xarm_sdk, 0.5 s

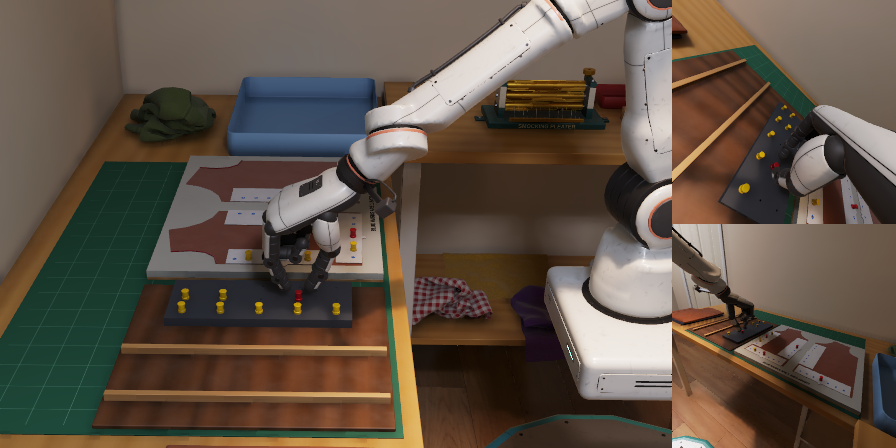R 620 69 58, 4 -12 -99, 100 0 4, 7, tips 21 47 176, 22 87 178, 9 62 106, -14 57 94, -30 55 84. Base. Camera 563 1293 785, 0 -89 -46, -100 0 1
arm.set_servo_cartesian([619.6, 69.4, 57.6, 177.8, 7.1, 89.9])
arm.set_gripper_position(41)
arm.move_thumb(21.0, 46.6, 176.4)
arm.move_index(21.9, 86.6, 178.3)
arm.move_middle(9.1, 62.2, 105.8)
arm.move_ring(-13.9, 57.3, 93.5)
arm.move_little(-30.5, 55.3, 84.2)
base.move(0.0, 0.0, 0.0)

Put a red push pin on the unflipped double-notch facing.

arm.set_servo_cartesian([620.3, 67.3, 52.6, 177.8, 7.1, 89.9])
arm.set_gripper_position(43)
arm.move_thumb(21.1, 46.5, 176.5)
arm.move_index(21.6, 86.5, 178.2)
arm.move_ring(-13.7, 57.0, 93.3)
arm.move_little(-30.2, 55.4, 84.2)
base.move(0.2, 0.0, 0.0)
